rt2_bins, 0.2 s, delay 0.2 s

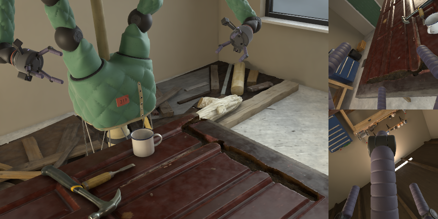R 368 -381 1187, 90 40 -17, -41 91 -4, 102. L 539 250 1138, 33 -93 -18, -93 -28 -25, 102. Camera 1487 -764 1575, -73 52 -44, 61 79 -7

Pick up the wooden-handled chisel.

0 132 128 121 119 122 137 100 126 128 124 129 134 130 0
